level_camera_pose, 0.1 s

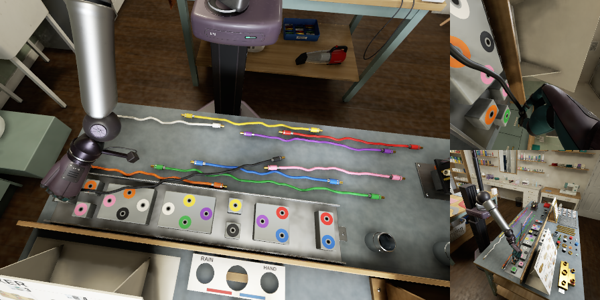R -431 549 134, -73 68 0, -9 -9 -99, 2, tips 12 35 124, 16 59 125, 6 45 62, -10 43 55, -22 42 50. Base. Camera 1506, 1 91 42, 100 -1 0
R392637284427568500491491401002t500500500i500500500m500500500r500500500l500500500 B500500500

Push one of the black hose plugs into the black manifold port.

R398637281438577485499480402000t506518494i504483494m500500501
